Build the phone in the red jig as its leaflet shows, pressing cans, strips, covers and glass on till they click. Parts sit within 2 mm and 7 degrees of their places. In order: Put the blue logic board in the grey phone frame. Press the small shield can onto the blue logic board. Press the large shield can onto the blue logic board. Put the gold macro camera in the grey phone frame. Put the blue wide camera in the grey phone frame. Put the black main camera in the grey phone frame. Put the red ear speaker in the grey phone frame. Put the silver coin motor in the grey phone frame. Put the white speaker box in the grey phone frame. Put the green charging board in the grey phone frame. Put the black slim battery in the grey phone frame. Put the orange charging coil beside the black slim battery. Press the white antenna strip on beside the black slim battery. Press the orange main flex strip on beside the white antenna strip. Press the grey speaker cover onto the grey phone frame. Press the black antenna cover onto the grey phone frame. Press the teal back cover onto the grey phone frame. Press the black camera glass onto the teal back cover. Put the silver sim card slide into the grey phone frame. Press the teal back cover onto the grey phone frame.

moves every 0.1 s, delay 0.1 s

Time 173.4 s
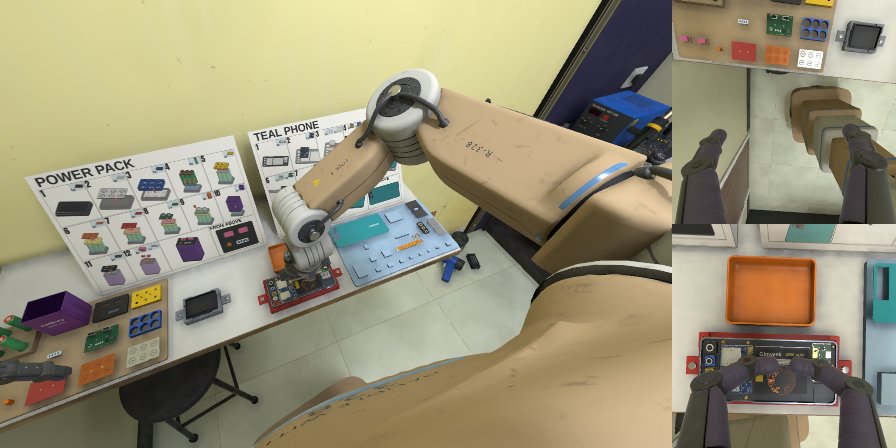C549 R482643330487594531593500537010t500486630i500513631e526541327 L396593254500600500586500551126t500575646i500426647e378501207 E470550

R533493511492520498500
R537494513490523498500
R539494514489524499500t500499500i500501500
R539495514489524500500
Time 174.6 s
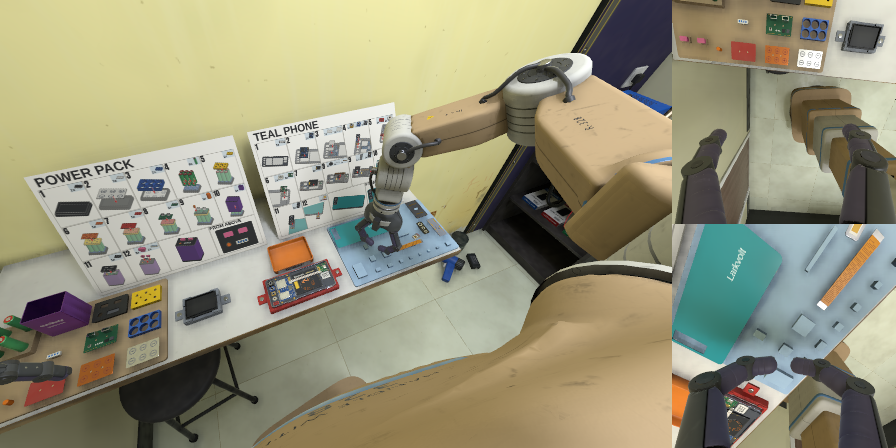C549 R529640346494600492579500439013t500485630i500514631e575539335 L395593254500600500586500551126t500575646i500426647e378501207 E470550

R540503513493524508500
R537504511494523508500
R534505510496521507500
R524506507498515505500
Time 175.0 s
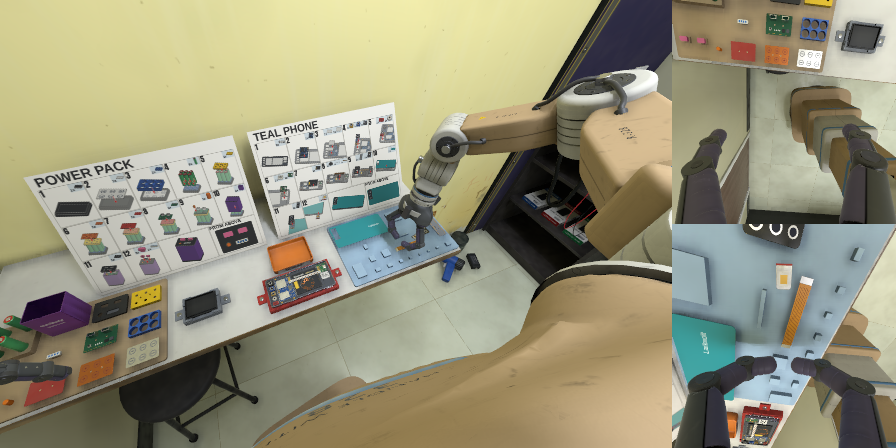C549 R545642352479597487553500415014t500485630i500515631e592541329 L395593254500600500586500551126t500575646i500426647e377501207 E470550

R514507504499509503500
R506504501
R502500499500501501500
hold
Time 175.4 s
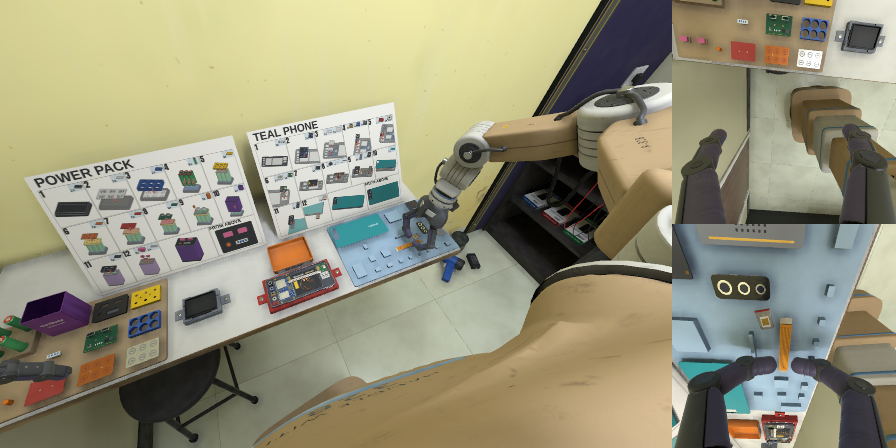C549 R552645354472595488539500408014t500485630i500515631e597543326 L395593254500600500586500551126t500575646i500426647e377501207 E470550

hold
hold
hold
R499498498
R498498498
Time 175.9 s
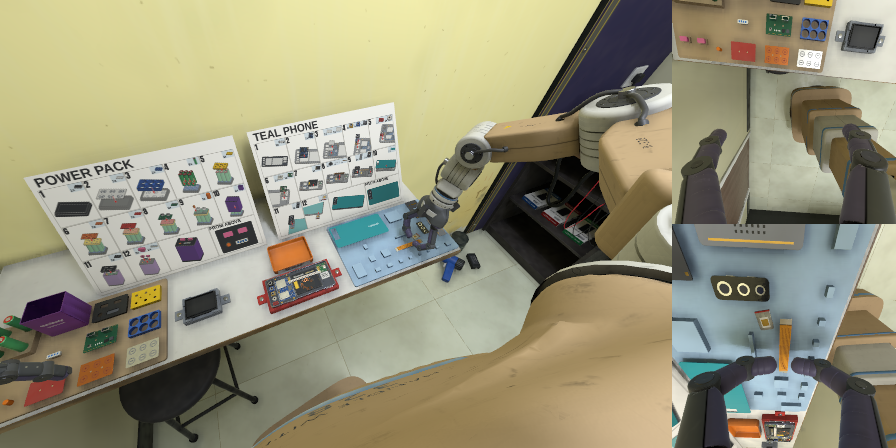C549 R552645354471595488539500408014t500485630i500515631e597543326 L395593254500600500586500551126t500575646i500426647e377501207 E470550

hold
hold
hold
R500504498
R500509498500500499500e491504506
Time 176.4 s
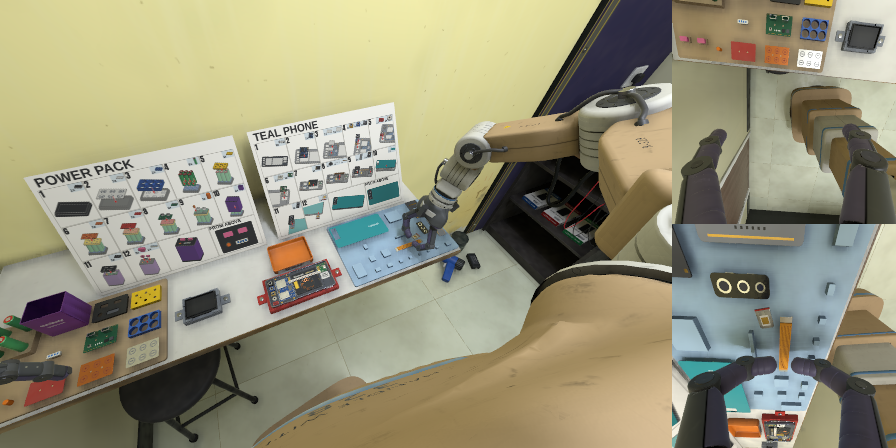C549 R552644354471595488539500408014t500485630i500515631e597543326 L395593254500600500586500551126t500575646i500426647e377501207 E470550

R500508498e491502506
R499505499
hold
hold
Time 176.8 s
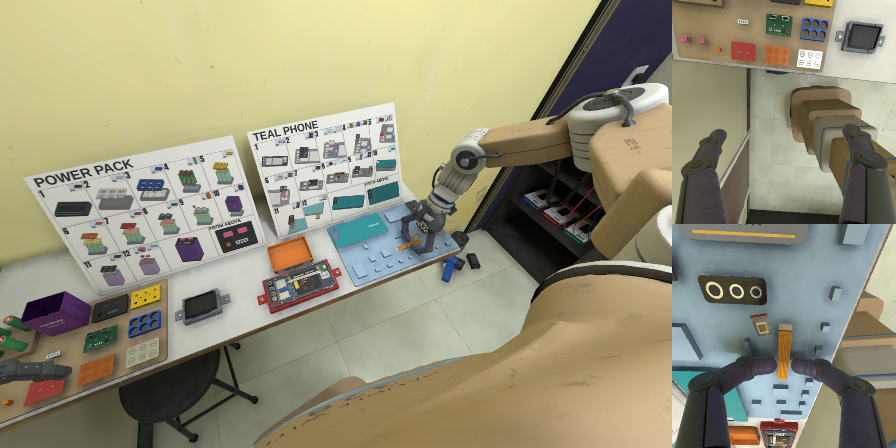C549 R552648354472595488539500408014t500485630i500515631e595544327 L395593254500600500586500551126t500575646i500426647e377501207 E470550

Rt500505500i500494499
hold
Rt500505500
Rt500499500i500499500
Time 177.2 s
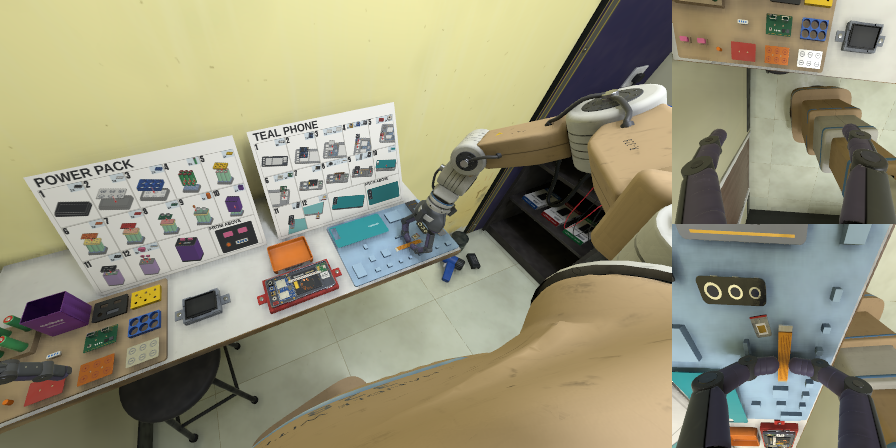C549 R552649354472595488539500408007t500488630i500511631e595544327 L395593254500600500586500551126t500575646i500426647e377501207 E470550

Rt500501499i500497498
hold
Rt500502499i500497499
hold
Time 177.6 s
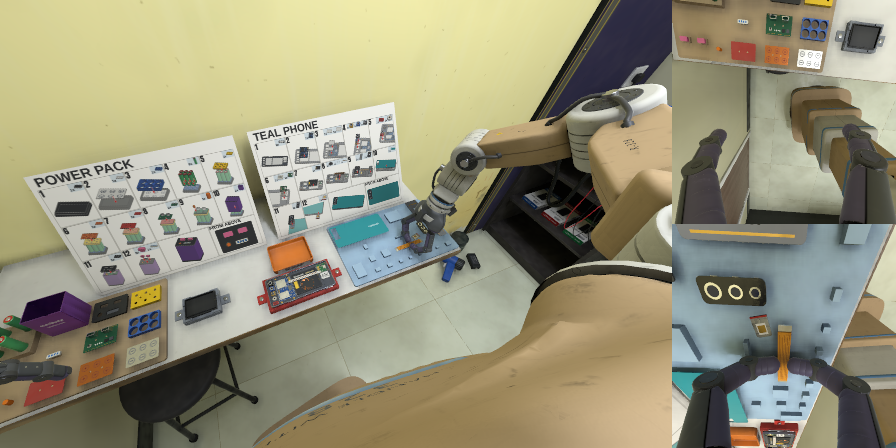C549 R552649354472595488539500408007t500488630i500511630e595544327 L395593254500600500586500551126t500575646i500426647e377501207 E470550

R500499499
hold
hold
R500494499
R499489498
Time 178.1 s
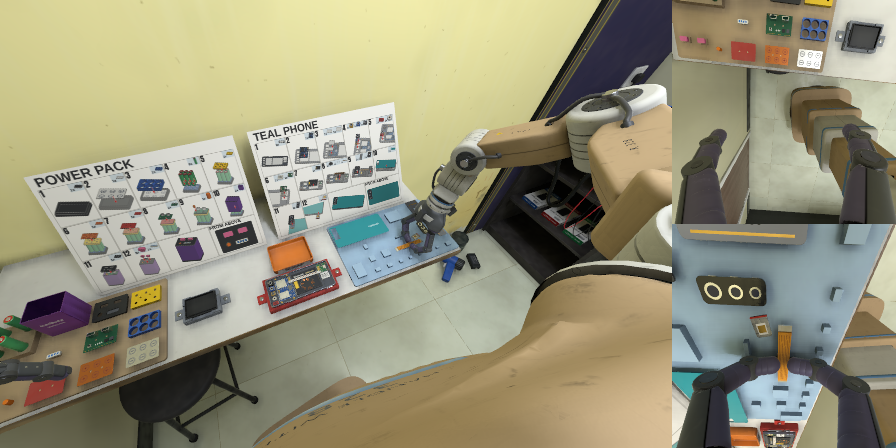C549 R552648354472595488539500408006t500488630i500511631e595544327 L395593254500600500586500551126t500575646i500426647e377501207 E470550

R492486496
R481486493
R464488487
R449490483
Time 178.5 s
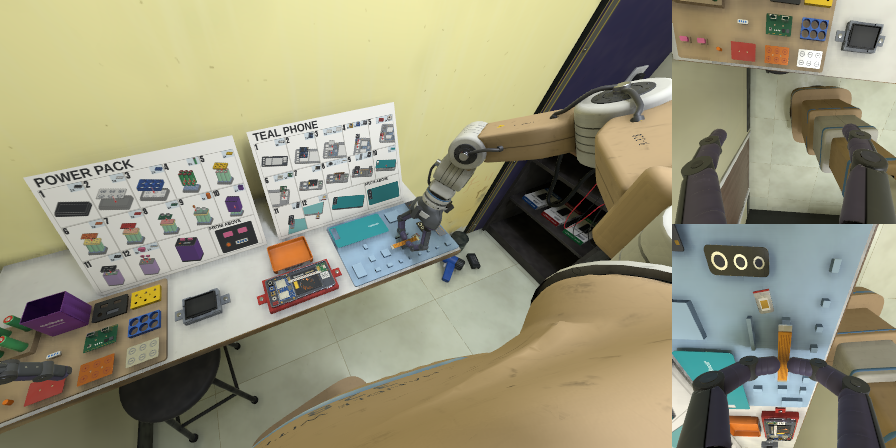C549 R546643352472595488538500408006t500488630i500511631e596542327 L395593254500600500586500551126t500575646i500426647e377501207 E470550

R441492480
R440493480i500496498
R439495479
R440497479e455505511
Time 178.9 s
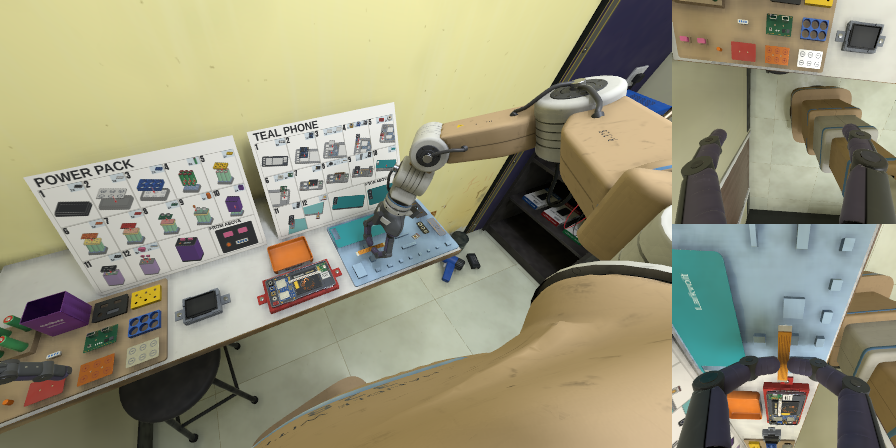C549 R520641344472595488539500408006t500488630i500511631e584543332 L395593254500600500586500551126t500575646i500426647e377501207 E470550

R441499480500500501500e452505508
R441500480e450508504
R443502480e449510500
R451504483e453508497
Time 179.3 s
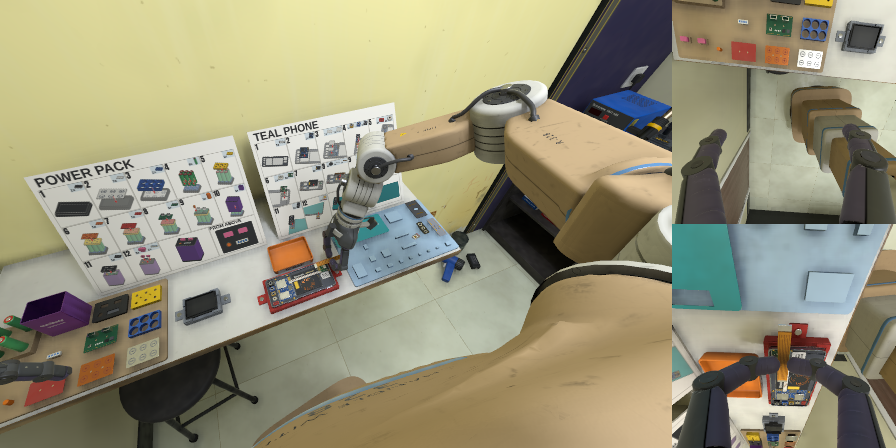C549 R497641336472595488539500408006t500488630i500511631e563546335 L395593254500600500586500551126t500575646i500426647e378501207 E470550

R464506487
R479508492
R492505496
hold
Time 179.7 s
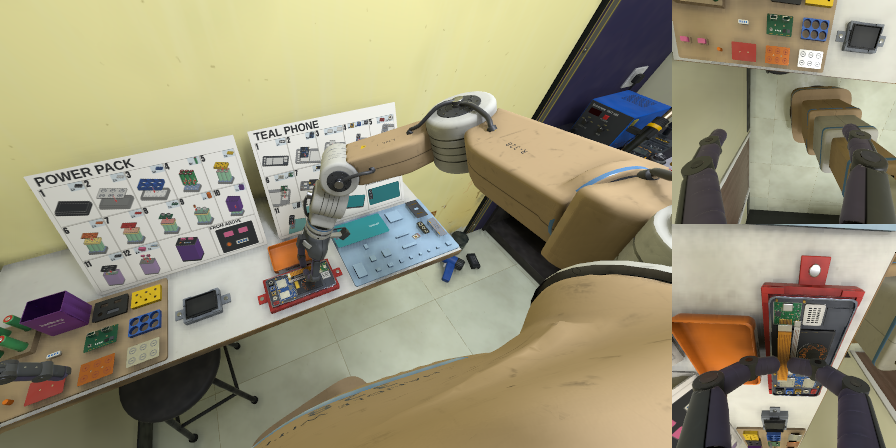C549 R480644330472595488539500408006t500488630i500511631e548550333 L396593254500600500586500551126t500575646i500426647e378501207 E470550

R501498500
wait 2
R501499499
R502499499
R503500500
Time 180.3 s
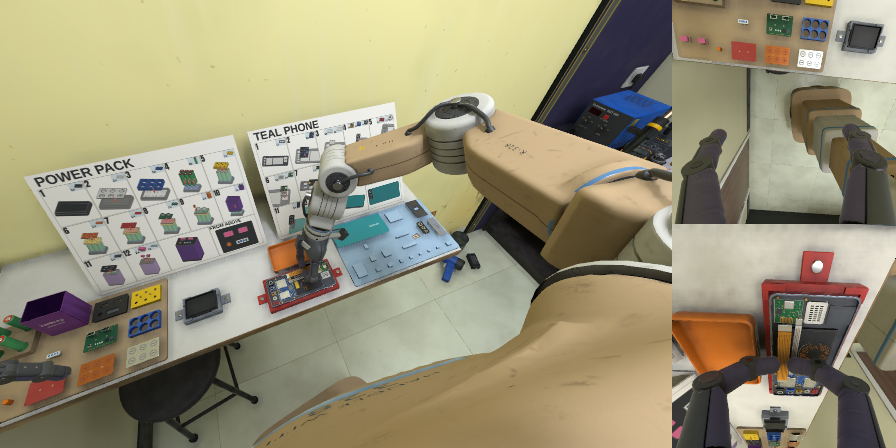C549 R480644330471595488539500408006t500488630i500511631e547550333 L395593254500600500586500551126t500575646i500426647e378501207 E470550

hold
hold
hold
R501500499
R501501498
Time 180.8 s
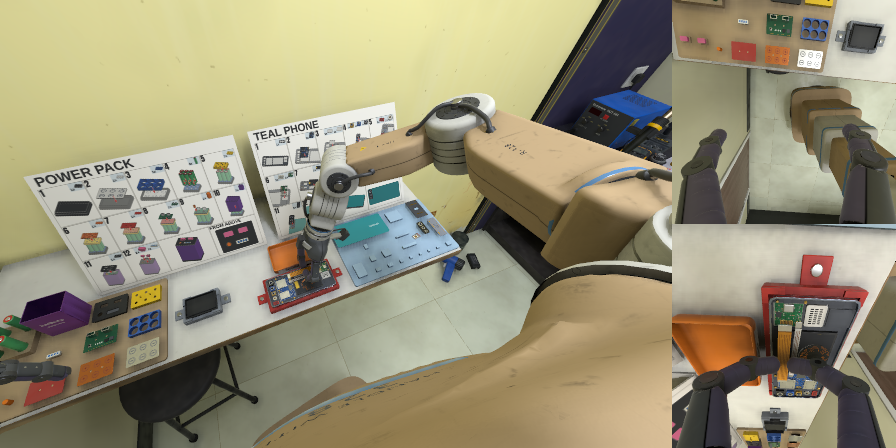C549 R480645331471595488539500408006t500488630i500511631e548550333 L395593254500600500586500551126t500575646i500426647e378501207 E470550

R500502498
R500502498
R501501499
hold
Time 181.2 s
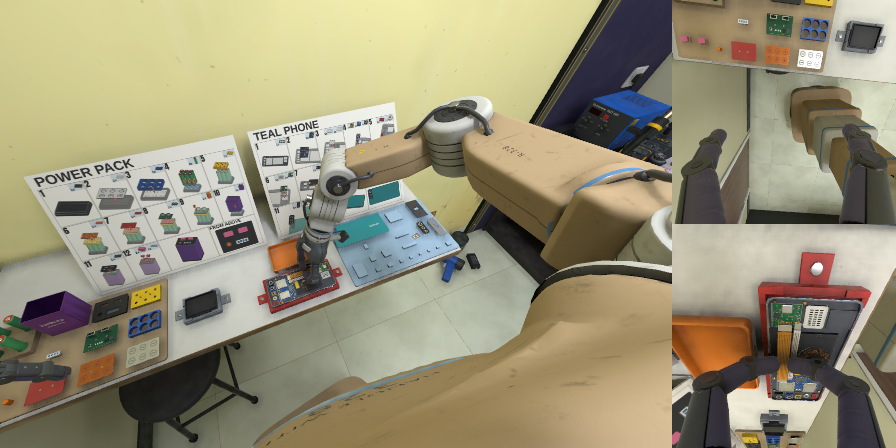C549 R480646330472595488539500408006t500488630i500511631e547551333 L395593254500600500586500551126t500575646i500426647e378501207 E470550

hold
Ri500497498
Rt500501500i500499500
Rt500499500i500501500
Rt500496500i500504500
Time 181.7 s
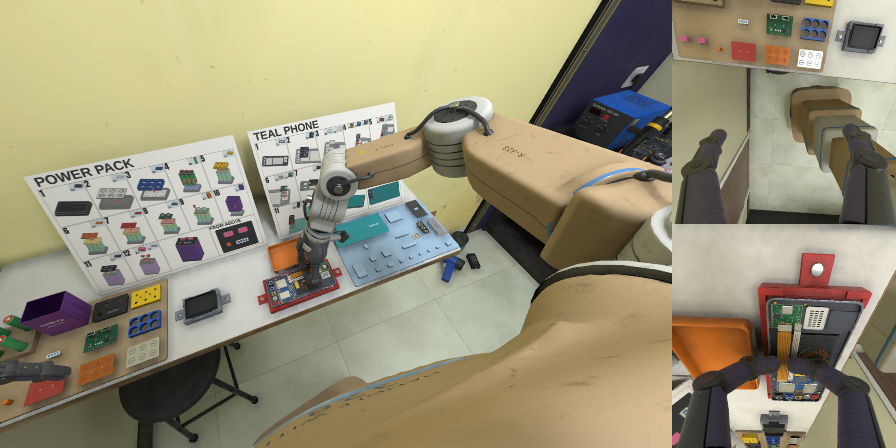C549 R480646330471595488539500408006t500488631i500511631e547551333 L395593254500600500586500551126t500575646i500426647e378501207 E470550

hold
Ri500504500
hold
hold
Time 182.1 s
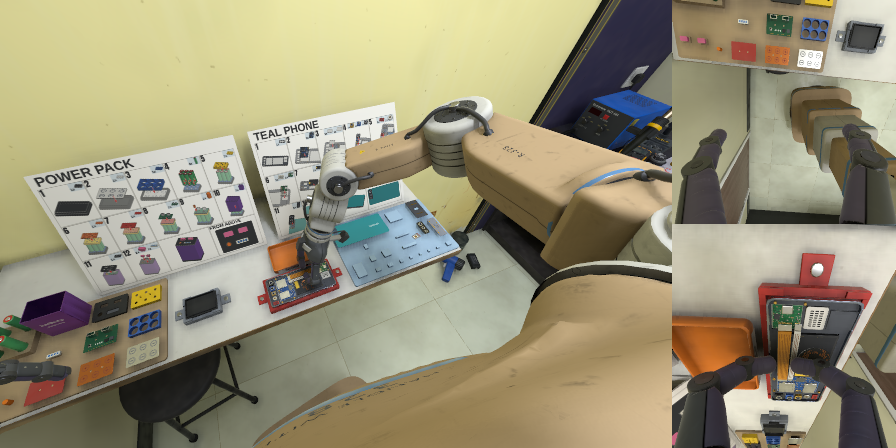C549 R480646330471595488539500408015t500484630i500515631e547551333 L395593254500600500586500551126t500575646i500426647e378501207 E470550

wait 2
R501496499t500501500i500499500
R501494499t500506500i500495500
R500495500501495498500t500506497i500492496
R500497499502488496500t500504500i500496500
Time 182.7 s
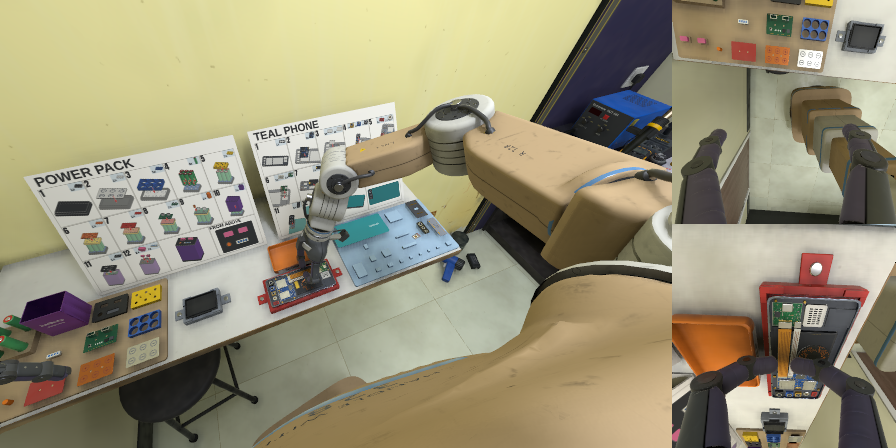C549 R480645330472595488539500408009t500487630i500513631e548551333 L395593254500600500586500551126t500575646i500426647e378501207 E470550

R500498500505478492500t500504497i500492495
R499499500508469489500t500500501i500501501
R499498500511464488500t500502498i500494497
R499498500513463489500t500498502i500503503
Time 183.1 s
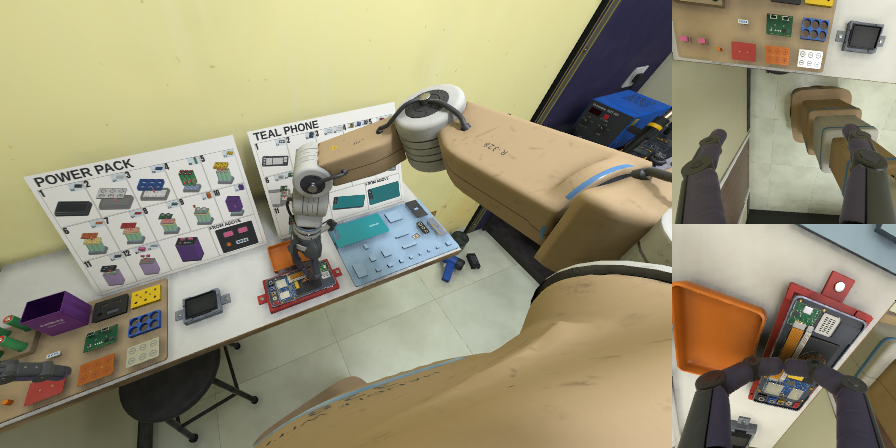C549 R480645331489599489571500429000t500491629i500508628e536547331 L395593254500600500586500551126t500575646i500426647e378501207 E470550

R500498499514463492500
R501498499515463494500
R502499499516463496500
R502499499517463498500i500501500e495501497
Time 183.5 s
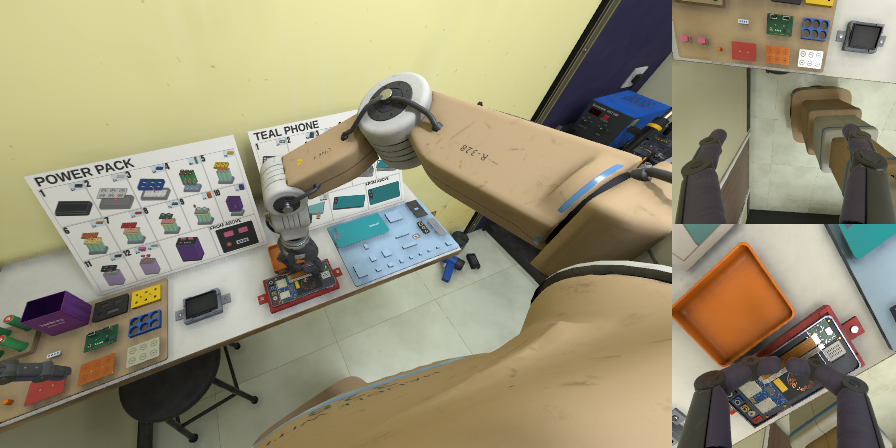C549 R480645331501600509598501479004t500489630i500509631e523541325 L396593254500600500586500551126t500575646i500426647e378501207 E470550

R502499499516464500500
R502500499513469502500e507503504
R502499500510478502500e511506506
R502499499506486502500
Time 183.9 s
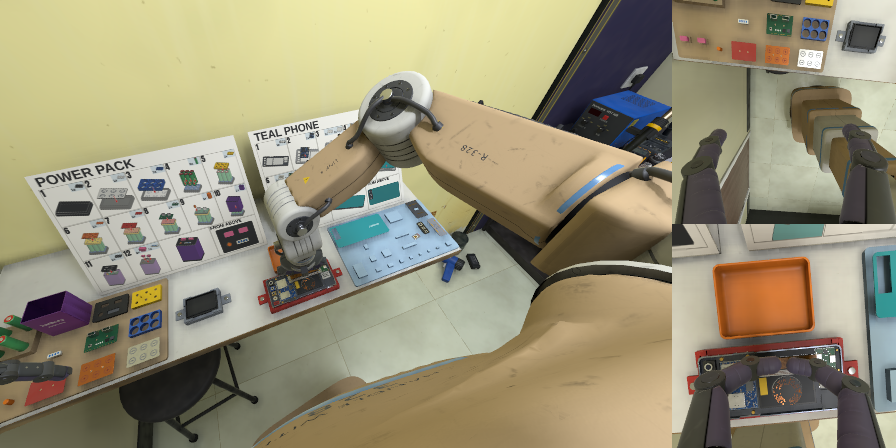C549 R480645332491595529595500530005t500489630i500510631e523541325 L396593254500600500586500551126t500575646i500426647e378501207 E470550

hold
hold
R501499500500500500500
hold
hold
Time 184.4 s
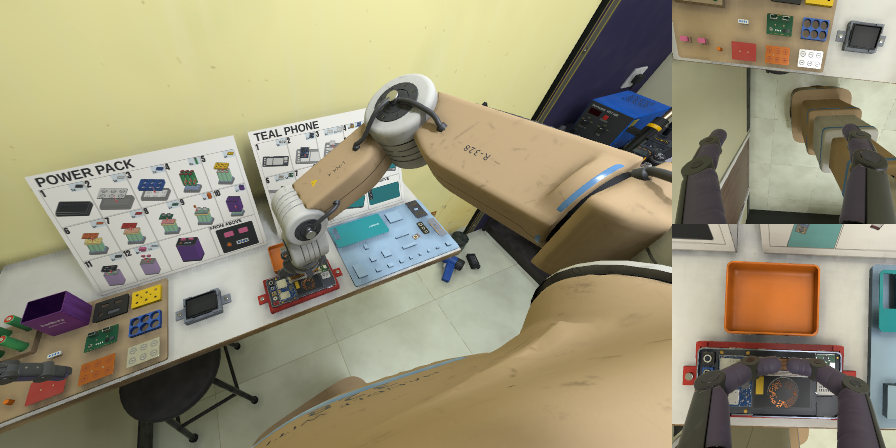C549 R480645332487594532592500538005t500489630i500510631e525542326 L395593254500600500586500551126t500575646i500426647e378501207 E470550

R502500499
R501502499500500501500
R501504500
R502505500
hold
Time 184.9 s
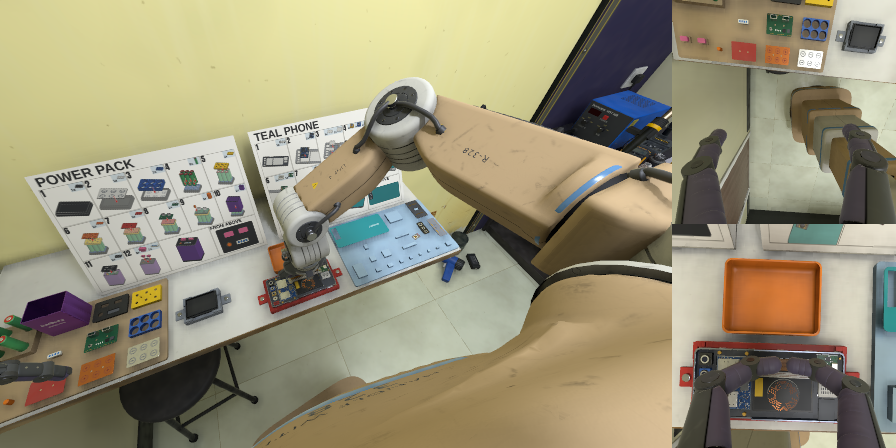C549 R480647332486594531592501538004t500489630i500510630e526543326 L395593254500600500586500551126t500575646i500426647e378501207 E470550

R502500499t500497501i500503501
R502494499t500496501i500504501
R501487499
R501489500i500502500
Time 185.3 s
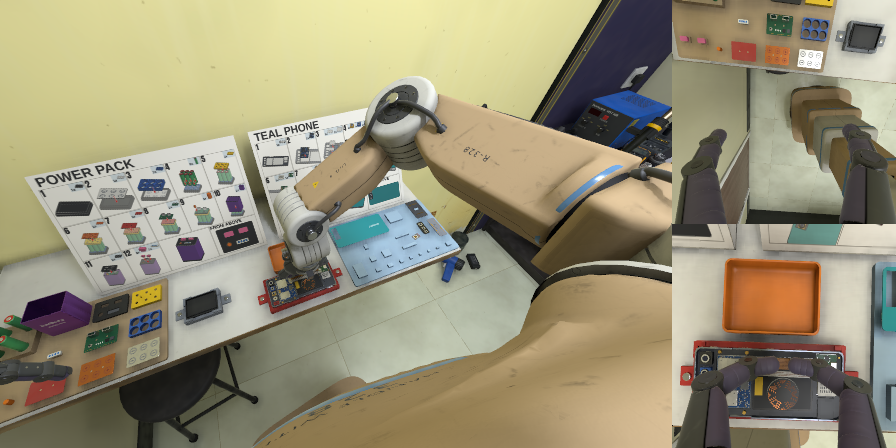C549 R480645332486594531592501538010t500486630i500513631e526543327 L396593254500600500586500551126t500575646i500426647e378501207 E470550

Rt500500499
R501498500t500501500
Ri500499500
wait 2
R509495502
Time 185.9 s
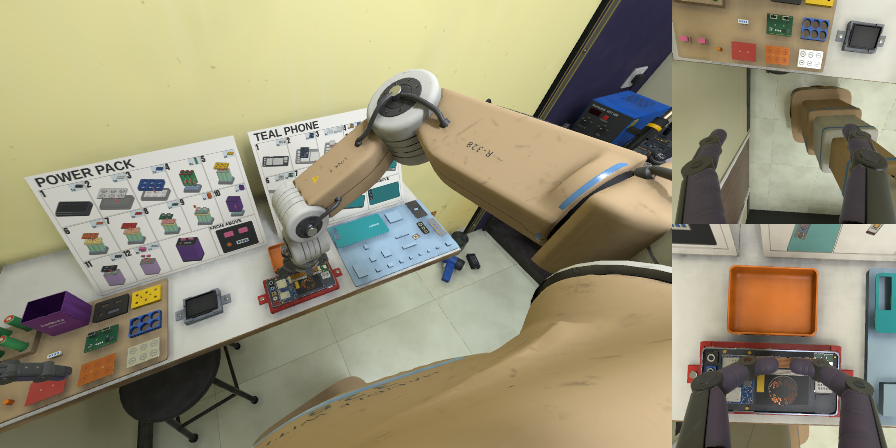C549 R480644332486594531592501538010t500487630i500513631e526541327 L395593254500600500586500551126t500575646i500426647e378501207 E470550

R520491506
R536491513e534494515
R549493520t500498500i500502500e552498519
R557494523e564500517
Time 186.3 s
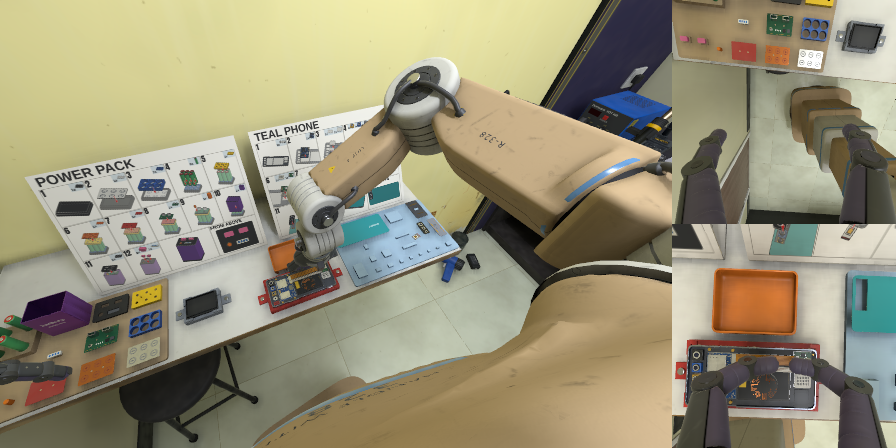C549 R489641335486594532592501538010t500487630i500513631e535539331 L396593254500600500586500551126t500575646i500426647e378501207 E470550

R560494524t500497500i500503500e570501511
R559496523e568500503
R559497523t500497500i500503500e568502495
R558498523e567502489
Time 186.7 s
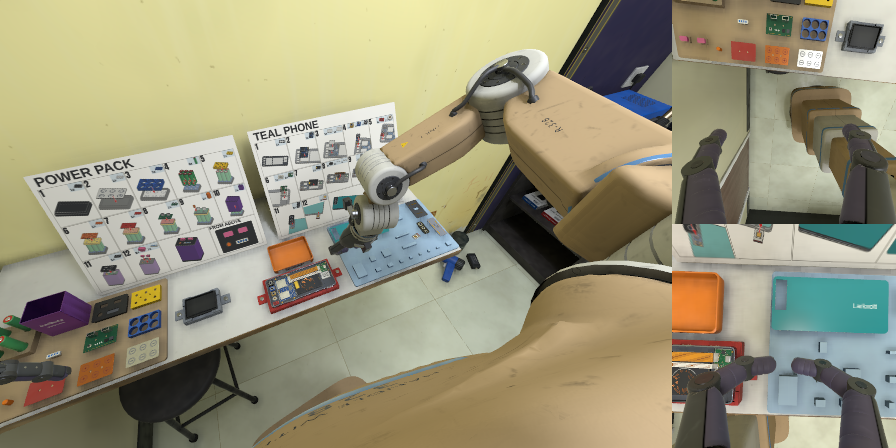C549 R513639346486594531592501538015t500484630i500515631e564538336 L395593254500600500586500551126t500575646i500426647e378501207 E470550

R558499523t500497500i500503500e563504482
R560500524e557501478
R560501523t500497500i500503500
R559502523
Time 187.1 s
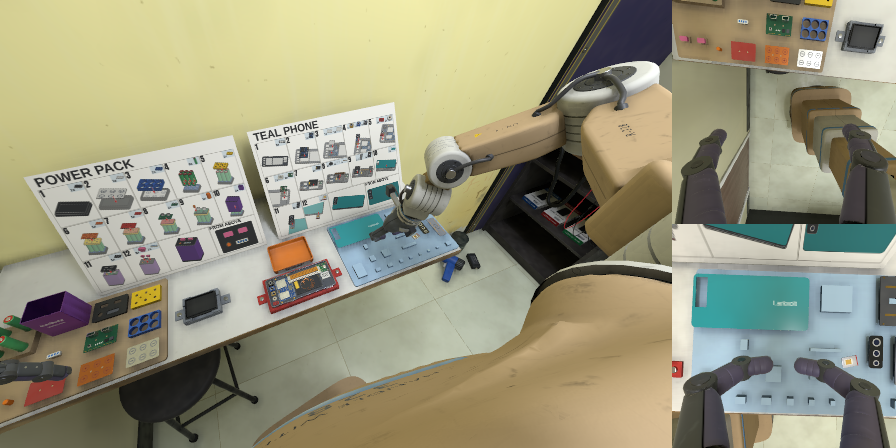C549 R539639357486594531592501538021t500481630i500518631e593539329 L395593254500600500586500551126t500575646i500426647e377501207 E470550

R557503522
R554504521
R548505519
R535506513501500499500
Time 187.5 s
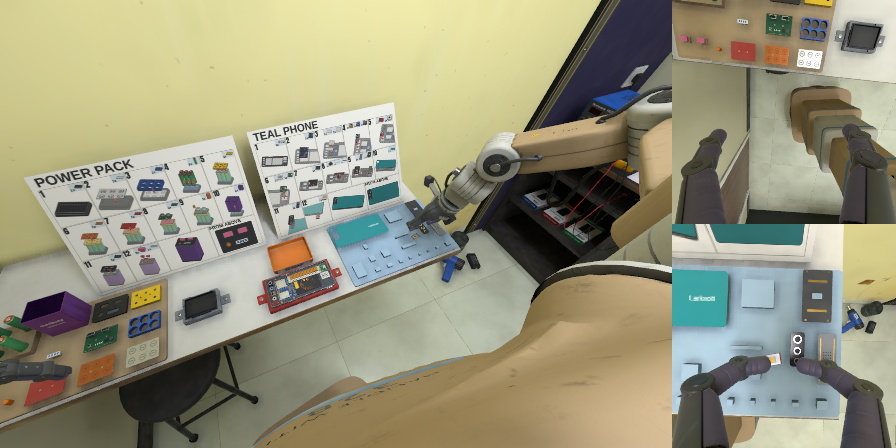C549 R564641367486594531592501538025t500479630i500520631e608539319 L395593254500600500586500551126t500575646i500426647e377501207 E470550

R520506507
R509503503
hold
hold
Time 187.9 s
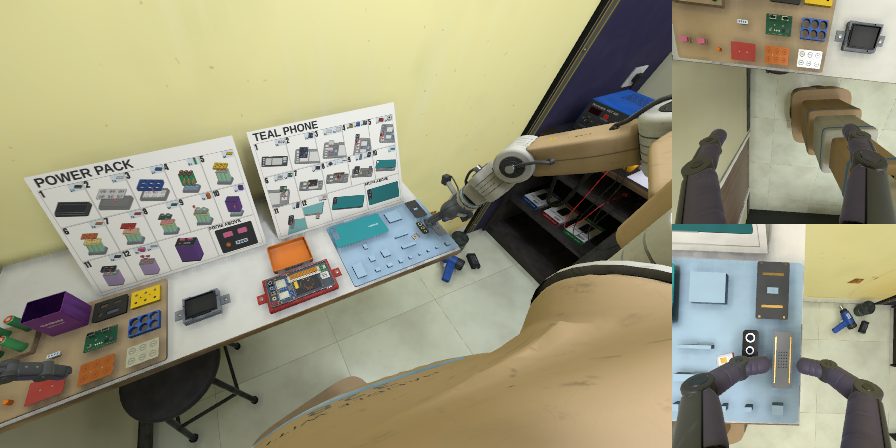C549 R575644372487594532592500538025t500479630i500520631e610540317 L395593254500600500586500551126t500575646i500426647e377501207 E470550

hold
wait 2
R498498498
hold
hold
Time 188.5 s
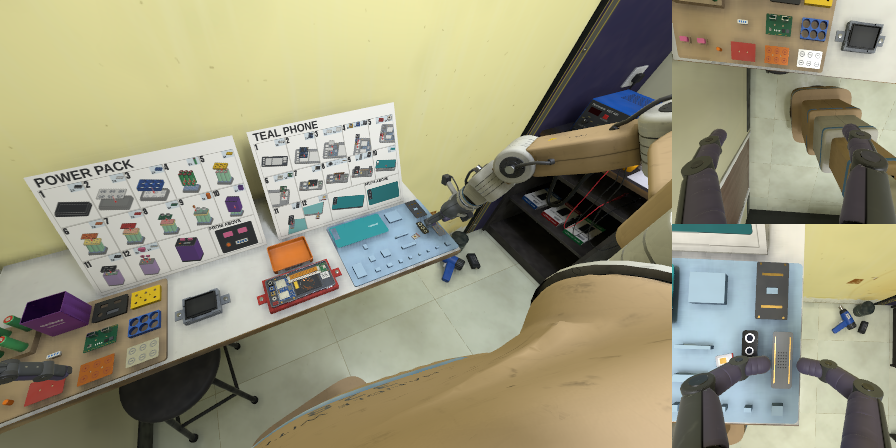C549 R575644372487594532592500538025t500479630i500520631e610540317 L395593254500600500586500551126t500575646i500426647e377501207 E470550

R499498499
hold
R499499499
R499504498
R500509498
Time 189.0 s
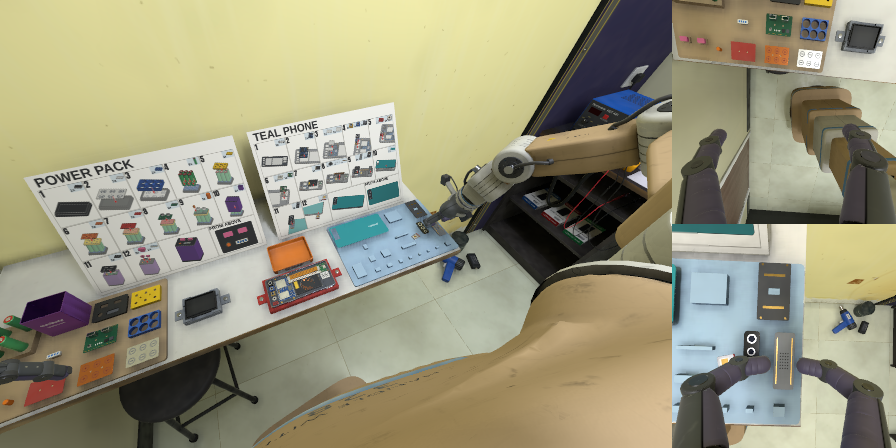C549 R574644372487594532592500538025t500479630i500520631e610540317 L395593254500600500586500551126t500575646i500426647e377501207 E470550

R500509499
R500505499
R500501498
R500499499500500500500
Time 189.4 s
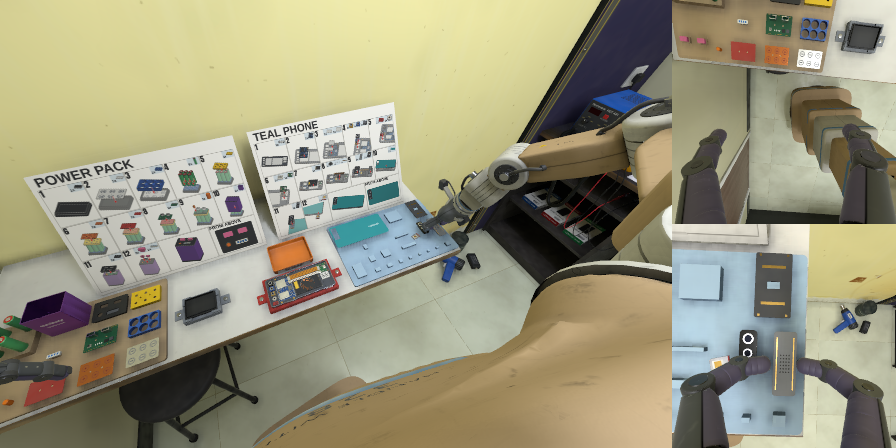C549 R574648372487594532592500538025t500479630i500520631e608542318 L395593254500600500586500551126t500575646i500426647e377501207 E470550

hold
Rt500507500i500495500
hold
Ri500495500
